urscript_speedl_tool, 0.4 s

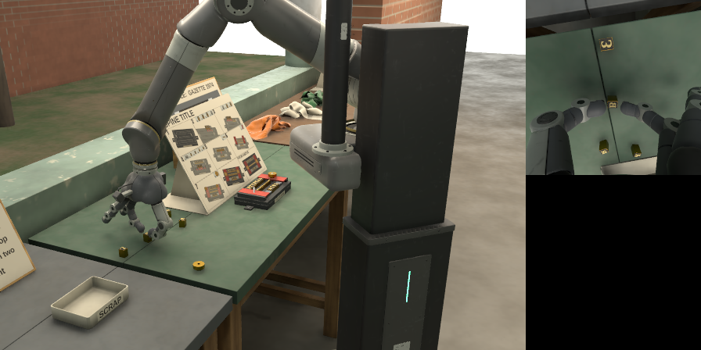R -302 638 1278, -6 100 4, -81 -8 58, 22, tips 0 -24 157, 30 122 160, 0 21 160, -30 122 159. Base. Camera 1462, 0 35 94, 100 0 0

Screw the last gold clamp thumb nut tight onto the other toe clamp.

speedl(in_tool([0.014, -0.095, -0.114, -0.01, 0.07, -0.74]), a=5)
rq_move(205)
set_thumb([0.000, -0.008, 0.001])
set_index([0.000, 0.003, -0.003])
set_middle([0.000, 0.008, 0.000])
set_ring([0.000, 0.002, -0.002])
set_base([0.000, 0.000, 0.000])
